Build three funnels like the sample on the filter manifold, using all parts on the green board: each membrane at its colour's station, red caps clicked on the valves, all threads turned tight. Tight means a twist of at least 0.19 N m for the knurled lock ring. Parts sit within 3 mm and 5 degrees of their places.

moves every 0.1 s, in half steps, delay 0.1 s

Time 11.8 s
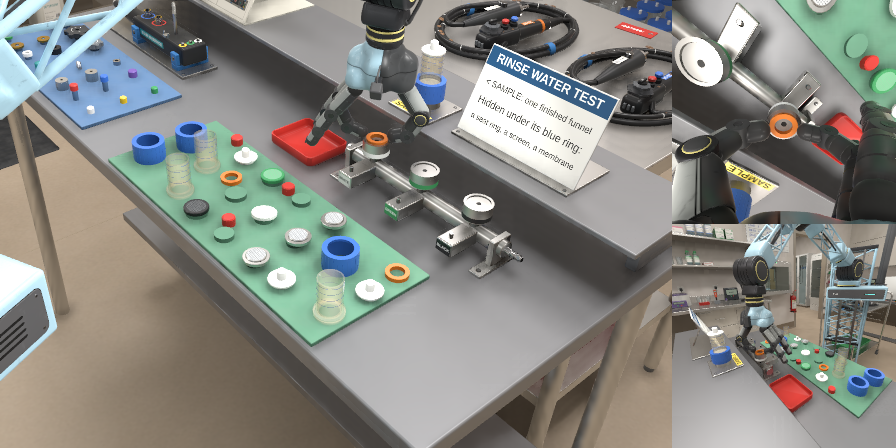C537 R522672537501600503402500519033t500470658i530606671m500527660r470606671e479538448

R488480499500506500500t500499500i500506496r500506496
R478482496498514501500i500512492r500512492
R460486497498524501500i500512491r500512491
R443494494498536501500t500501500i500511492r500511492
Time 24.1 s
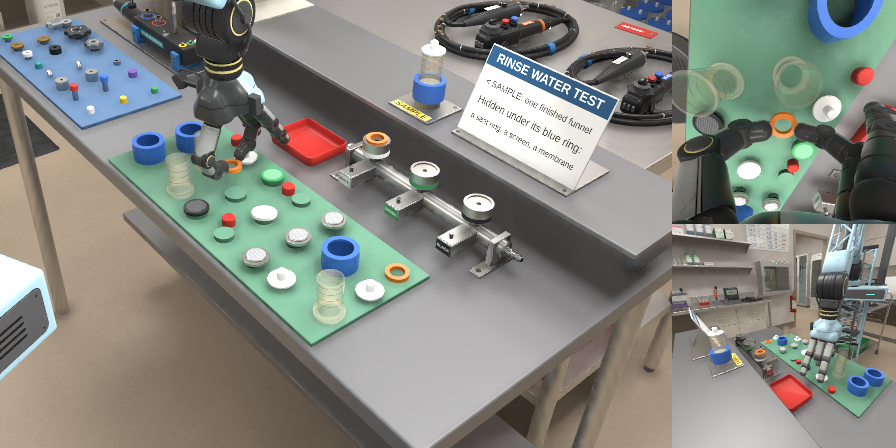C537 R461683531502600504550496587026t500473658i530607670m500523660r470612668e428520469

R559458487500452500500
R577462484500440500500i500496502
R596468480500434500500
R610472477498430501500
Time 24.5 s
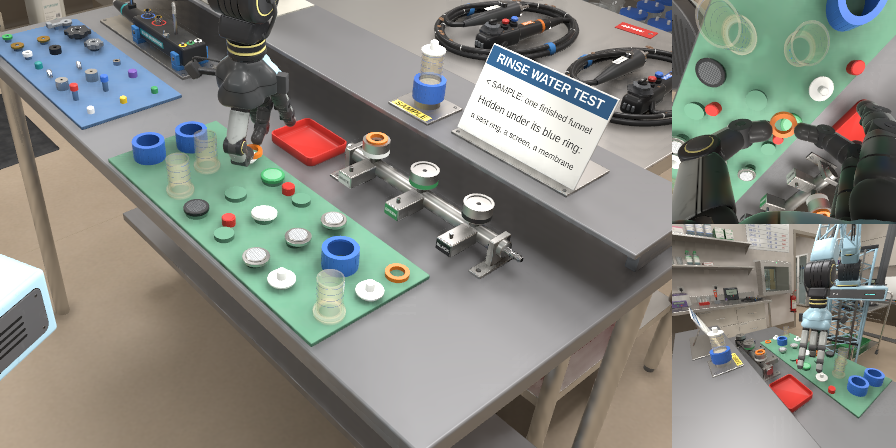C537 R472675529501600505521495598026t500474658i530601673m500523660r470609670e438515461

R615472477498430501500
R617476476500430500500
R616478475500430500500
R617482474500428500500
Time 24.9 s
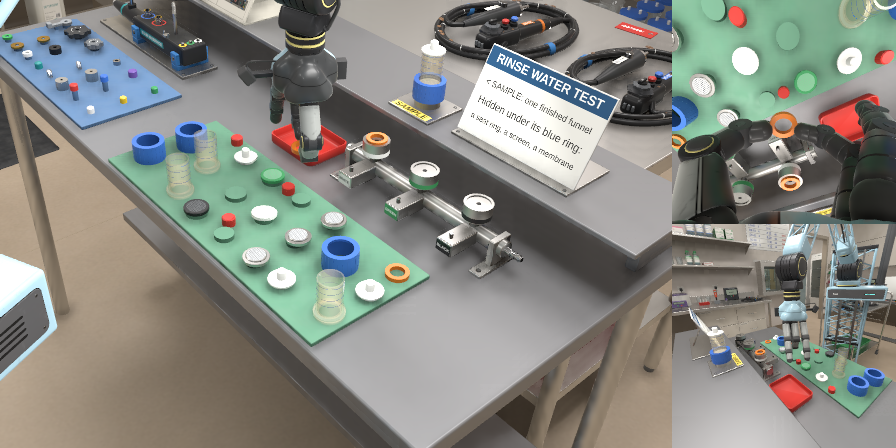C537 R494669524499600504472496596026t500474658i530600674m500523660r470609669e456517451

R619484477500428500500
R617488476501430502500
R613490478503430501500
R602494479502432499500
